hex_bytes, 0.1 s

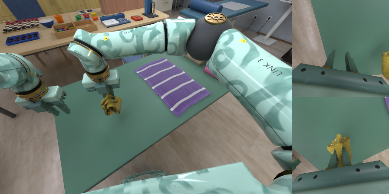R -149 356 266, 0 100 0, 98 0 20, 13. L -336 377 210, 0 100 1, 98 0 21, 31. Base. Head -9 53. Camera 1309, 0 80 60, 100 0 0

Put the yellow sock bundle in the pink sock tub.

800800800800800800F1A800800800800800800B8180B7CA80D800800
